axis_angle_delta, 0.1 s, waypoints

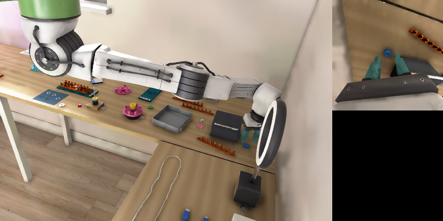R 870 -420 45, 10 10 -99, -71 70 0, 40. Base. Camera 7 -635 684, 66 51 -55, 64 -76 7

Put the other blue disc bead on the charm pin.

position: 0.0 0.0 -1.5; rotation: -0.09 0.09 0.99 0.2
base: 0.0 0.0 0.0
